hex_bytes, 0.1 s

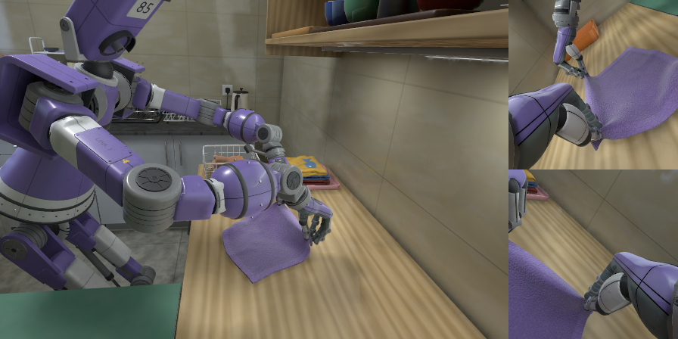R 170 462 667, 2 100 3, 93 -3 37, 0, tips 16 38 125, 22 52 126, 5 51 126, -13 47 121. L 102 460 855, 7 100 0, -41 3 91, 0, tips 16 -39 125, 22 -53 126, 5 -52 126, -13 -47 122. Base. Camera 528, 1 38 92, 100 -4 0

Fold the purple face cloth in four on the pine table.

8277BE76B7DA814824FFF8008008008008008008008008008008008007F381076182F7B57F1FFF800800800800800800800800800800800800800800800
